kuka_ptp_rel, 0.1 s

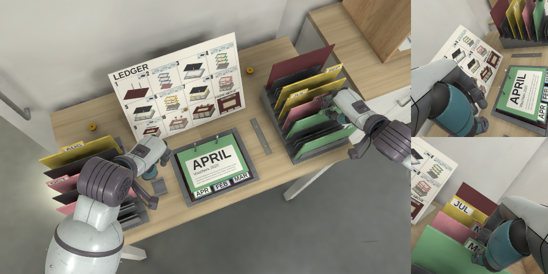R joints 82 65 -45 107 43 -57 41, 836 -396 194, 37 0 -93, 93 0 37, 0, tips 22 47 154, 29 68 153, 6 68 154. L joints 100 38 -47 91 74 -83 -1, 833 160 257, 0 0 -100, -73 68 0, 13, tips 21 -41 153, 33 -75 154, 9 -75 155. Torso joints 425. Base. Camera 539 124 1114, 35 -13 -93, -36 -93 -1

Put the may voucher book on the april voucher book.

R: PTP_REL {A1 0.94, A2 -0.17, A3 0.34, A4 0.05, A5 0.78, A6 -1.07, A7 -0.57}
L: PTP_REL {A1 -0.03, A2 0.06, A3 0.03, A4 0.07, A5 0.03, A6 0.01, A7 0.01}
L: GRIP(13.6)
